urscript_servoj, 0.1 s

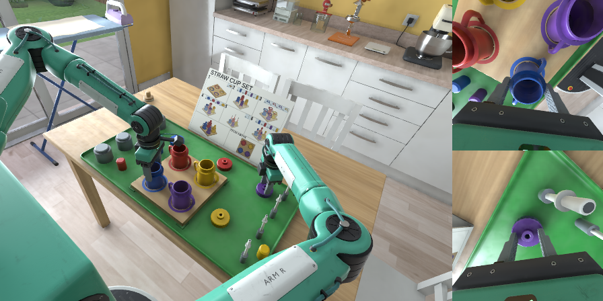R joints 90 25 -102 70 -87 79 -91, 719 -161 38, 0 0 -100, -70 -72 0, 40. L joints 111 40 -117 122 97 -71 13, 469 158 95, -1 0 -100, -91 -42 1, 67. Torso joints 512. Base. Camera 131 -329 721, 63 39 -67, 60 -80 10
servoj([1.5701, 0.4364, -1.7723, 1.2201, -1.5097, 1.3782, -1.5934]) # right
rq_move(162) # right
servoj([1.9330, 0.7003, -2.0417, 2.1369, 1.6889, -1.2335, 0.2185]) # left
rq_move(101) # left
set_torso([0.512])
set_base([0.000, 0.000, 0.0000])

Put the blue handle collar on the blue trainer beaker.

servoj([1.5689, 0.4352, -1.7726, 1.2180, -1.5101, 1.3775, -1.5942]) # right
servoj([1.9276, 0.7032, -2.0428, 2.1347, 1.6871, -1.2267, 0.2129]) # left
rq_move(135) # left
set_base([0.000, 0.000, 0.0002])
